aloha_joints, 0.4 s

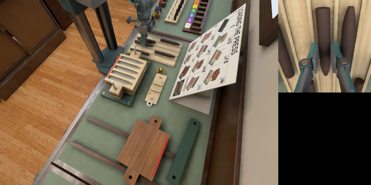R joints 13 82 19 27 0 -82 154, 536 -115 30, 0 0 -100, -22 98 0, 18. Torso joints 641. Base. Camera 902 -627 580, -30 34 -89, 81 59 -4
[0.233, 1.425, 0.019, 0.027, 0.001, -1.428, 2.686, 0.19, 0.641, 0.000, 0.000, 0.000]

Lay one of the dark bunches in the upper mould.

[0.235, 1.569, 0.016, 0.025, 0.001, -1.572, 2.683, 0.17, 0.641, 0.000, 0.000, 0.000]
